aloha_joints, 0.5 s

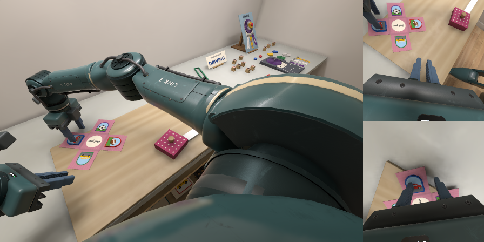R joints 86 9 -108 35 -76 76 -7, 633 -152 29, 1 1 -100, 53 -85 0, 53. L joints 104 28 -115 113 -87 31 3, 410 -41 114, 10 -61 -79, -98 -18 1, 14. Torso joints 372. Base. Head -54 45. Camera 77 -65 483, 42 -57 -70, -80 -59 0
[1.809, 0.490, -2.004, 1.967, -1.511, 0.537, 0.045, 0.13, 1.509, 0.163, -1.882, 0.615, -1.334, 1.324, -0.126, 0.49, 0.372, 0.000, 0.000, 0.000, -0.934, 0.778]

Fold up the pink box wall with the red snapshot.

[1.809, 0.489, -2.004, 1.966, -1.510, 0.537, 0.044, 0.13, 1.575, 0.284, -1.892, 0.855, -1.351, 1.321, -0.017, 0.59, 0.372, 0.000, 0.000, 0.000, -0.933, 0.778]
